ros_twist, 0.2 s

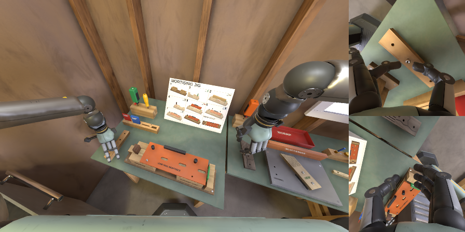R 380 -285 1086, 0 -1 -100, -96 -29 0, 30, tips 0 -25 145, 23 23 146, 0 23 146, -23 23 146. L 470 368 892, -7 -4 -100, 91 41 -8, 22, tips 0 21 129, 23 -100 131, 0 -19 130, -23 -102 130. Base. Camera 134 2 1523, 68 1 -74, 1 -100 0

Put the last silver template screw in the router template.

right_twist: {linear: {x: 0.000, y: 0.000, z: 0.000}, angular: {x: 0.00, y: 0.00, z: 0.00}}
right_gripper: {position: 0.030}
right_thumb: {thumb_x: 0.000, thumb_y: 0.000, thumb_z: 0.000}
right_index: {index_x: 0.000, index_y: 0.000, index_z: 0.000}
right_middle: {middle_x: 0.000, middle_y: 0.000, middle_z: 0.000}
right_ring: {ring_x: 0.000, ring_y: 0.000, ring_z: 0.000}
left_twist: {linear: {x: -0.001, y: 0.003, z: -0.052}, angular: {x: 0.00, y: 0.00, z: 0.00}}
left_gripper: {position: 0.022}
left_thumb: {thumb_x: 0.000, thumb_y: 0.000, thumb_z: 0.000}
left_index: {index_x: 0.000, index_y: 0.000, index_z: 0.000}
left_middle: {middle_x: 0.000, middle_y: 0.000, middle_z: 0.000}
left_ring: {ring_x: 0.000, ring_y: 0.000, ring_z: 0.000}
cmd_vel: {linear: {x: 0.000, y: 0.000}, angular: {z: 0.00}}
